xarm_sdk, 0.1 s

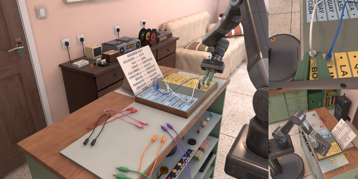R 397 -265 87, 1 71 -71, 100 -1 0, 11. Base. Camera 38 799 562, 56 -71 -43, -80 -60 -4
arm.set_servo_cartesian([397.4, -265.3, 86.9, -179.9, -45.0, 89.4])
arm.set_gripper_position(88)
base.move(0.0, 0.0, 0.0)

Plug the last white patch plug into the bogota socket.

arm.set_servo_cartesian([397.5, -265.4, 81.5, -180.1, -45.4, 89.4])
arm.set_gripper_position(0)
